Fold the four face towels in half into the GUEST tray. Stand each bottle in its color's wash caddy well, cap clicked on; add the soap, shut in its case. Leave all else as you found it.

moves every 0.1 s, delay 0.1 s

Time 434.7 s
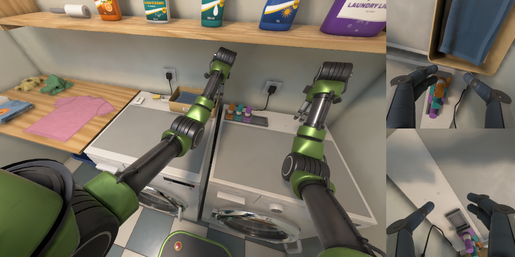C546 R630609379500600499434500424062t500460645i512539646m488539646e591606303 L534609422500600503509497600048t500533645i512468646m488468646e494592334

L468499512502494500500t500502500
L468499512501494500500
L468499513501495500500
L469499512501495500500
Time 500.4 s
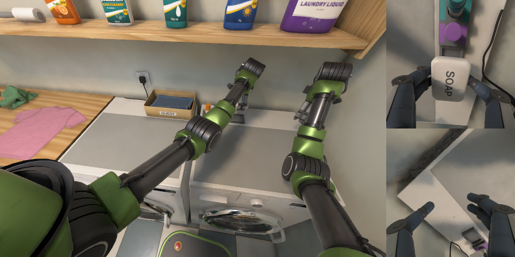C547 R628612378500600499435500424062t500460645i512539646m488539646e589608302 L563620406503600497515502599045t500531644i512469646m488469647e506589325

L498513498
L498513498
L498513498
L498513498
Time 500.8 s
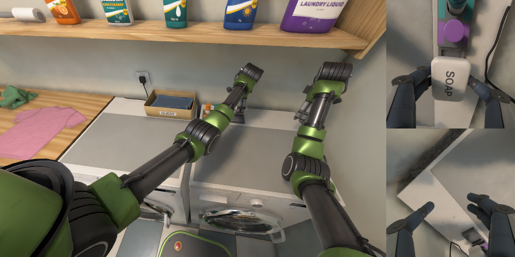C547 R628612378500600499435500424062t500460645i512539646m488539646e589608302 L563626406503600497515502599045t500531644i512469646m488469647e505593325

L498513499
L498513498
L498513498
L499512498
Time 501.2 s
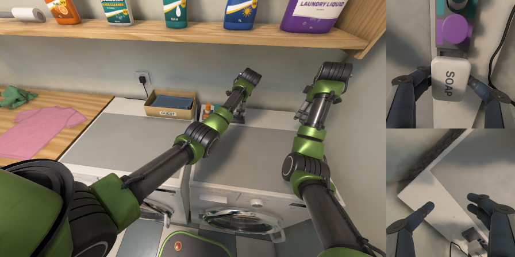C547 R628612378500600499435500424062t500460645i512539646m488539646e589608302 L563630406503600497515502599045t500531644i512469646m488469647e505595324

L499511499
L499510499
L498508499
L498506498
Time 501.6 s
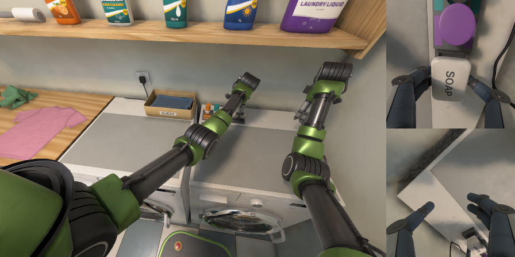C547 R628612378500600499435500424062t500460645i512539646m488539646e589608302 L563635406503600497515502599045t500531644i512469646m488469647e505597324

L498504498
hold
hold
hold
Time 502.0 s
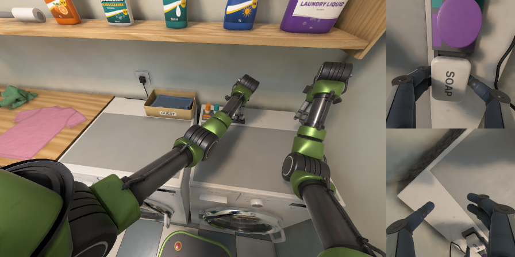C547 R628612378500600499435500424062t500460645i512539646m488539646e589608302 L563637405503600497515502599045t500531644i512469646m488469647e505598323

L498499499500499500500
L498500500
L498501500
hold
L498502499
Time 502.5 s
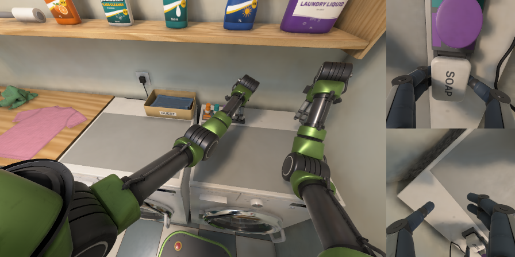C547 R628612378500600499435500424062t500460645i512539646m488539646e589608302 L563637406503600497514502599045t500531644i512469646m488469647e505597323

hold
L498501498
hold
hold
hold
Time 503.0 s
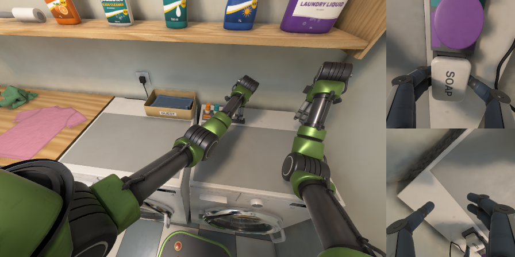C547 R628612378500600499435500424062t500460645i512539646m488539646e589608302 L563638406503600497514502599045t500531644i512469646m488469647e505598323

hold
L498500498t500489498i500510498m500511497
Lt500496499i500504499m500504499
Lt500501500i500499500m500499500
Lt500502500i500498500m500498500
Lt500502500i500498500m500498500
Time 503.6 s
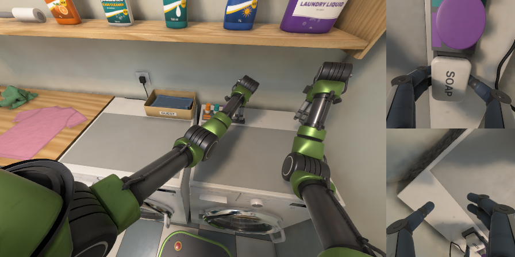C547 R628612378500600500435500424062t500460645i512539646m488539646e589608302 L562638406503600497514502599048t500532645i512468647m488467647e505598323

hold
Lt500504500i500496500m500496500
Lt500503500i500495500
Li500495500
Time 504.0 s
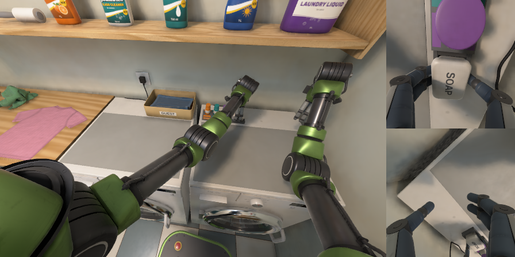C547 R628612378500600499435500424062t500460645i512539646m488539646e589608302 L562638406503600497514502599052t500535645i512467646m488465647e505598323

L499499499i500495501m500499500
Lt500503500i500494500m500496500
Lt500504500i500497500
Lt500504501m500497500
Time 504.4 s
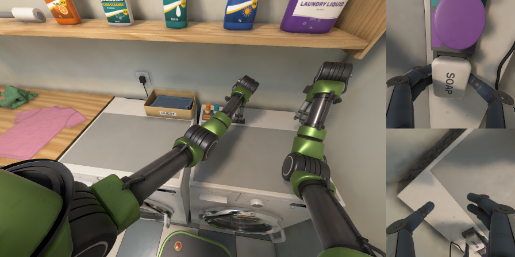C547 R628612378500600499435500424062t500460645i512539646m488539646e589608302 L563638406503600497514502599059t500537645i512461647m488462647e505598323

hold
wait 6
L498497499
L498496499
L498493499
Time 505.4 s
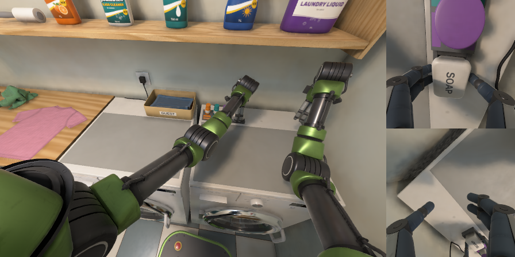C547 R628612378500600499435500424062t500460645i512539646m488539646e589608302 L563637406503600497514502599064t500541646i512460646m488460647e505597323

L498491498
L498489498
L499488499i500501500
L499487499
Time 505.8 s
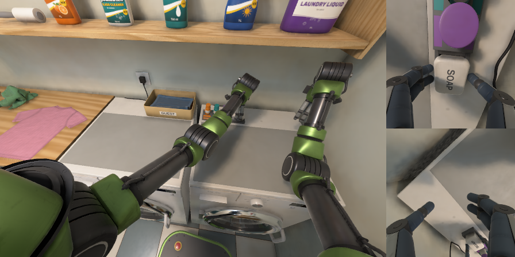C547 R628612378500600499435500424062t500460645i512539646m488539646e589608302 L562635406503600497514502599064t500541646i512460646m488460647e505597323

L499488499
L498489499
L498490499t500499500m500501500
L498492499t500495500i500503500m500503500
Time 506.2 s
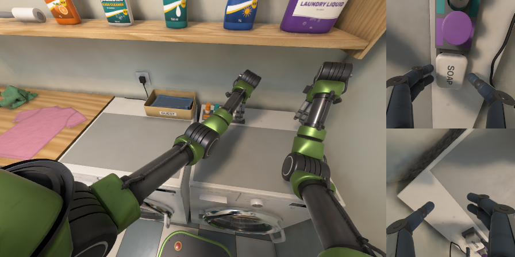C547 R628612378500600499435500424062t500460645i512539646m488539646e589608302 L562631406503600497514502599063t500541646i512460646m488460647e505595324

L499493499t500497500
L499495498501500501500t500493499i500505499m500505499
L499495498501500502500t500484496i500513498m500513498
L498496498501500503500t500496500i500505500m500505500
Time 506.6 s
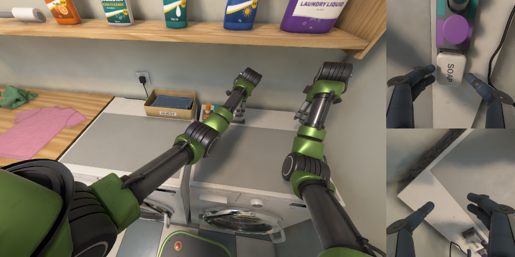C547 R628612378500600499435500424062t500460645i512539646m488539646e589608302 L563629406503600498514502599054t500536645i512464646m488464646e505594324

L498496499501500503500t500496500i500503500m500503500
L498497499501500503500t500488498i500510499m500510499
L498497498501500503500t500497501i500504501m500504501
Lm500504501
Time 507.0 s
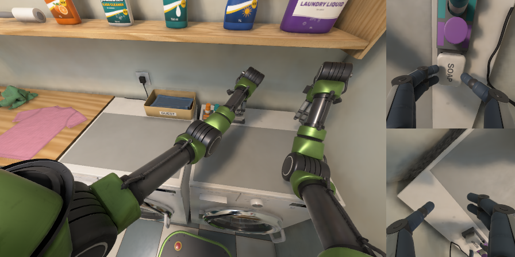C547 R628612378500600499435500424062t500460645i512539646m488539646e589608302 L562628406499600499514501599034t500524644i512473645m488473646e506593324

L499498498501500502500t500500501i500501501m500501501
Lt500502501i500501500m500500501
Li500501500m500501500
Lm500499500
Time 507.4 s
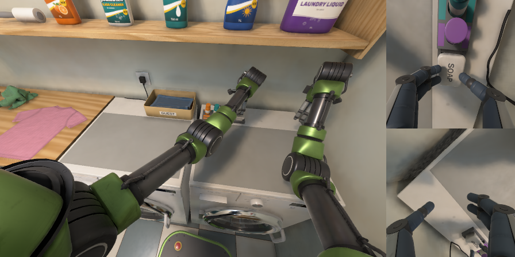C547 R628612378500600499435500424062t500460645i512539646m488539646e589608302 L562628406497600500514501599033t500525645i512475646m488475647e507592324

Lt500499500m500501499
Lt500496499i500503499m500504499
L498500499t500497500i500503500m500503500
L498501499t500494498i500505499m500505499
Lt500499501i500502501m500502501
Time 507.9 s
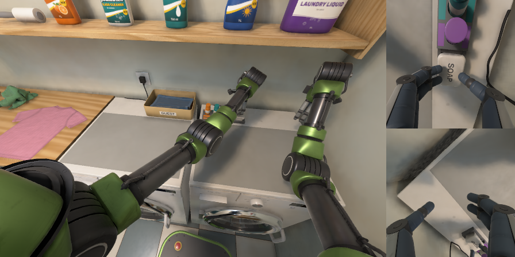C547 R628612378500600499435500424062t500460645i512539646m488539646e589608302 L562628406496600500514501599028t500522645i512477646m488478646e507592324

L498501498t500496499i500502499m500503499
L498501498t500492498i500506499m500506499
L498501498t500499500i500501500m500501500
L498501499t500503501m500499501
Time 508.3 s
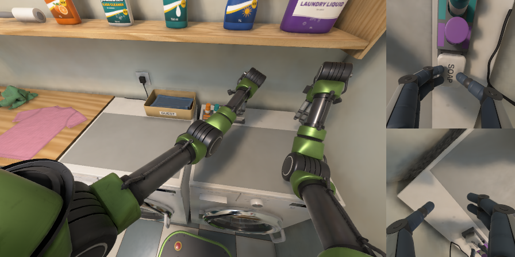C547 R628612378500600499435500424062t500460645i512539646m488539646e589608302 L562629405496600500514501599017t500516644i512482645m488482646e507592323

L498501499
L498501499
L499502499
L499502499
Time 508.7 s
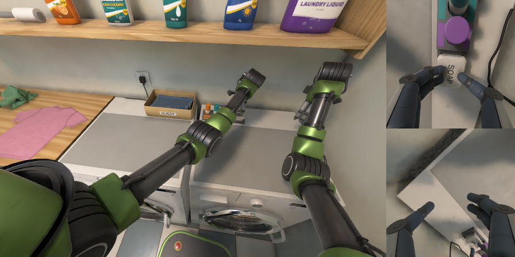C547 R628612378500600499435500424062t500460645i512539646m488539646e589608302 L562630406496600500514501599024t500521645i512480646m488480647e507593323

hold
L500501498
hold
L501501498i500499501
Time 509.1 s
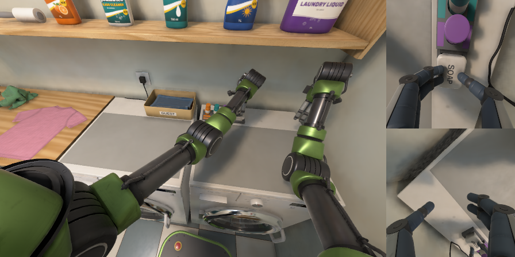C547 R628612378500600500435500424062t500460645i512539646m488539646e589608302 L563630406496600500514501599024t500522645i512480646m488480647e507592323

L501501499
hold
hold
hold
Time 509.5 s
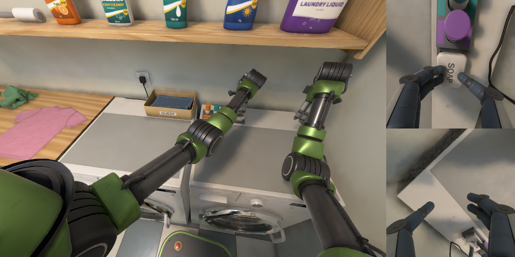C547 R628612378500600499435500424062t500460645i512539646m488539646e589608302 L564630406496600500514501599025t500522645i512480646m488480647e508591324

hold
hold
Li500498501
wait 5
L498500498
L498498498
L497496498
L497494499i500498501
L496493499i500499500
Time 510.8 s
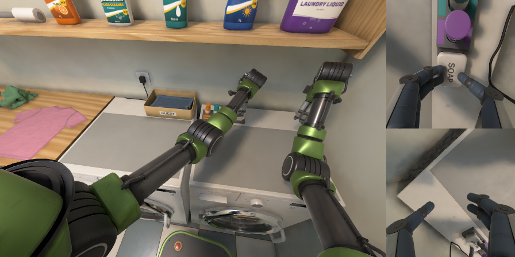C547 R628612378500600499435500424062t500460645i512539646m488539646e589608302 L563630405496600499514501599025t500522645i512479647m488480647e508591323

L495494499i500501499
L494496498
L492498498500500499500
L489498497
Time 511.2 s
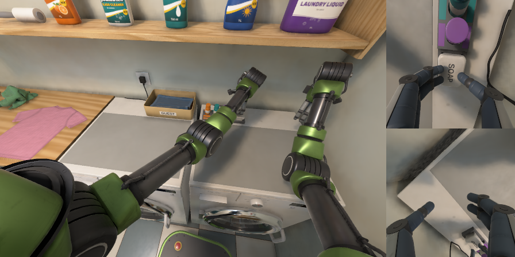C547 R628612378500600499435500424062t500460645i512539646m488539646e589608302 L562628405496600500514501599025t500522645i512479646m488480647e507592323

L486498496
L483498495500500499500
L482499495
L481499495499500498500
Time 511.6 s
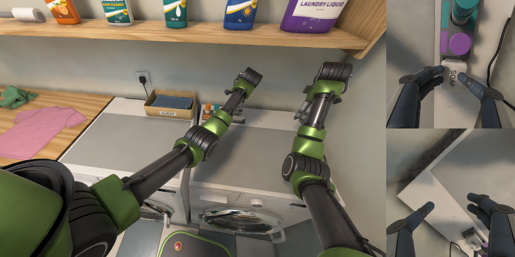C547 R628612378500600499435500424062t500460645i512539646m488539646e589608302 L558628404498600500514500599025t500522645i512480646m488480647e505598323

L482499496
L483499496
L487500496500500499500
L490501497
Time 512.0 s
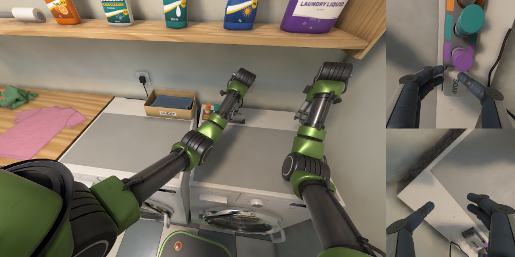C547 R628612378500600499435500424062t500460645i512539646m488539646e589608302 L552628403499600499514501599025t500522645i512480646m488480647e501604322

L493504498
L496507499
L497508499
L498508499
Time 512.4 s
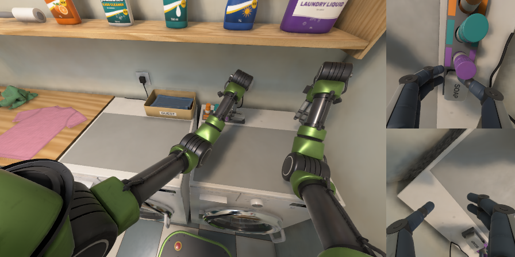C547 R628612378500600499435500424062t500460645i512539646m488539646e589608302 L550630403500600499514501599025t500522645i512480646m488480647e500608322

L498507499
L499506499
L499505499
L499503499
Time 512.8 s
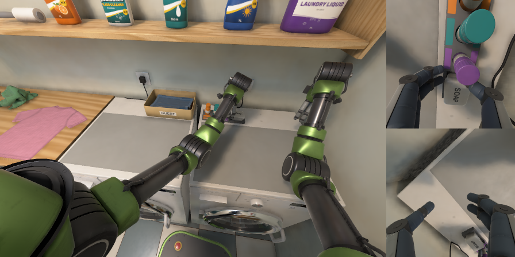C547 R628612378500600499435500424062t500460645i512539646m488539646e589608302 L550632403500600499514501599025t500522645i512480646m488480647e499609321

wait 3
L499499499
L500500499
hold
L501499499
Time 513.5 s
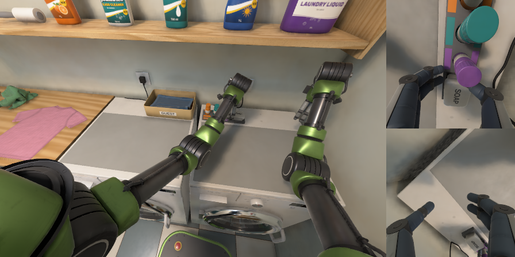C547 R628612378500600499435500424062t500460645i512539646m488539646e589608302 L550633403500600499514501599025t500522645i512480646m488480647e499609321

hold
L501499499
hold
L500500499
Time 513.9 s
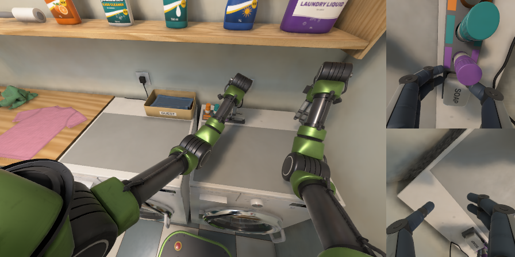C547 R628612378500600499435500424062t500460645i512539646m488539646e589608302 L551633403500600499514501599025t500522645i512480646m488480647e500609321

L500500499
hold
L500499499
hold
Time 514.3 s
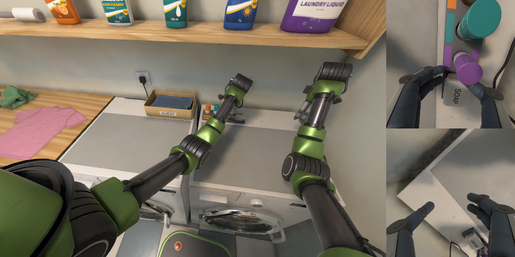C547 R628612378500600499435500424062t500460645i512539646m488539646e589608302 L552633403500600499514501599025t500522645i512480646m488480647e500608321

hold
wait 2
L498499499t500500501
L497499499
L496499499
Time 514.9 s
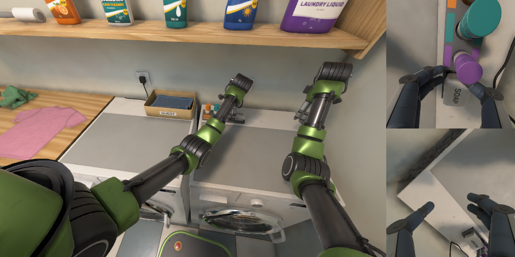C547 R628612378500600499435500424062t500460645i512539646m488539646e589608302 L552633403500600499514501599025t500522645i512480646m488480647e500608321

L496499499
L496498500
Lt500499499
L497497500t500500499
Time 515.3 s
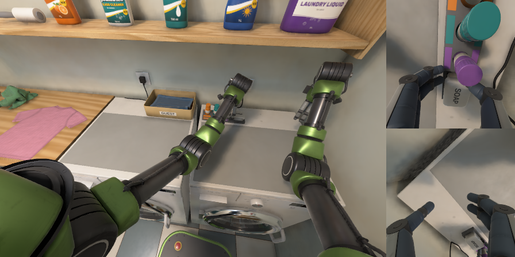C547 R628612378500600499435500424062t500460645i512539646m488539646e589608302 L551633403500600499514501599025t500522646i512480646m488480647e500609321

L498495499
L498492499
L499490499
L499489499
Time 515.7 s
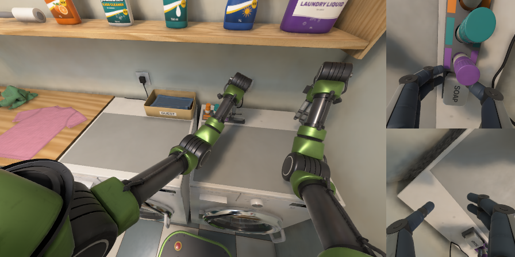C547 R628612378500600499435500424062t500460645i512539646m488539646e589608302 L550632403500600499514501599025t500522645i512480646m488480647e500608321

L500489499
L500491499
L501494500
L504497501
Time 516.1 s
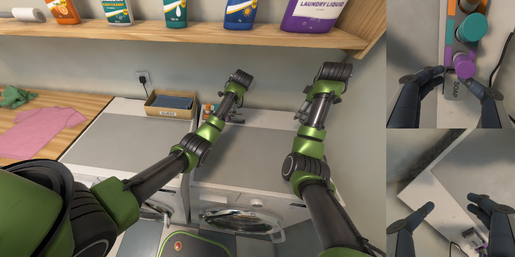C547 R628612378500600499435500424062t500460645i512539646m488539646e589608302 L551628403500600499514501599025t500522645i512480646m488480647e500606322

L509498502
L513499502
L516499503
L517498503
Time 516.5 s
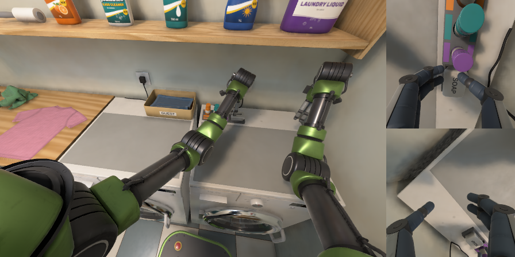C547 R628612378500600499435500424062t500460645i512539646m488539646e589608302 L554628404500600499514501599025t500522645i512480646m488480647e503602323

L517499503
L516499503499500500500
L513499502
L509499501
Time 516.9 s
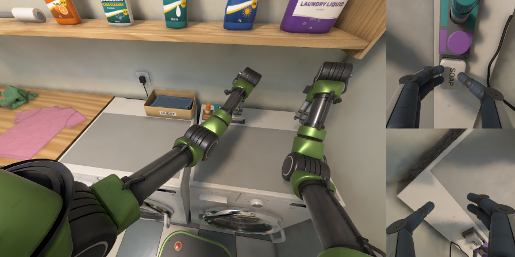C547 R628612378500600499435500424062t500460645i512539646m488539646e589608302 L561628405499600498514502599025t500522645i512480646m488480647e506594324

L505500499
L502501499
L501502498
L500502498
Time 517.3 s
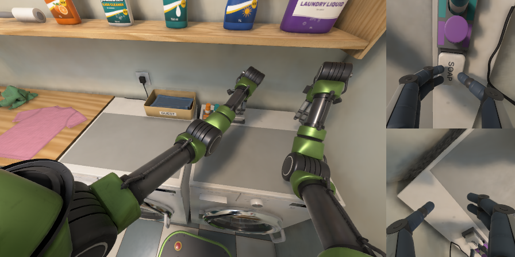C547 R628612378500600499435500424062t500460645i512539646m488539646e589608302 L563629406499600498514502599025t500522645i512480646m488480647e507592324

L499502498
hold
L498500499
hold
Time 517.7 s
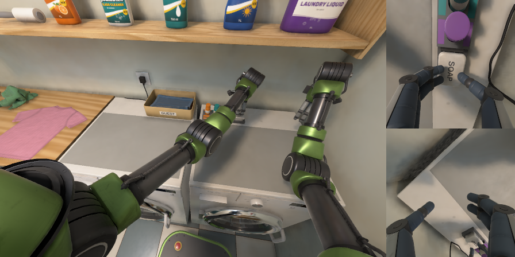C547 R628612378500600499435500424062t500460645i512539646m488539646e589608302 L563629405499600498514502599025t500522645i512480646m488480647e507592324

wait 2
L498500499
L498501499
L498502499
L498502498
L499503498
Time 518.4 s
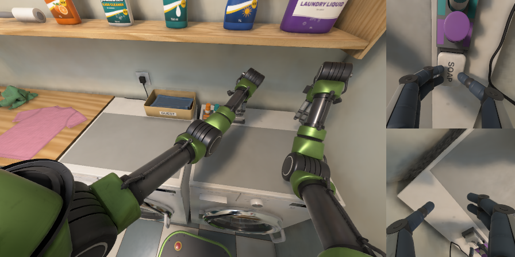C547 R628612378500600499435500424062t500460645i512539646m488539646e589608302 L563630406499600498514502599025t500522645i512480646m488480647e507592324

L499503498
L499503499
L498503499
L498503499
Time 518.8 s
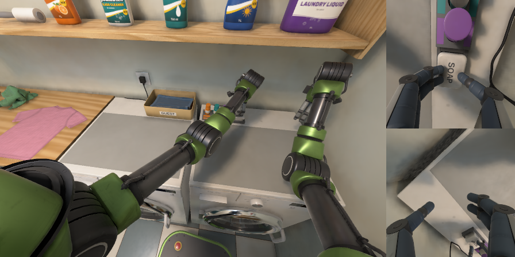C547 R628612378500600499435500424062t500460645i512539646m488539646e589608302 L563631405499600498514502599025t500522645i512480646m488480647e507593324

L498504498
L498506498
L498508498499500500500
L498509498t500501501
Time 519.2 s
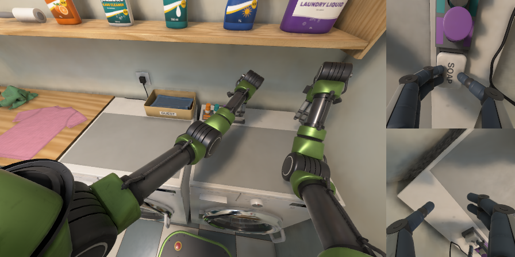C547 R628612378500600500435500424062t500460645i512539646m488539646e589608302 L563632406500600499514501599024t500521645i512480646m488480647e507593324

L498511498498500501500m500499500
L498513498
L498514498
L497515497t500502502
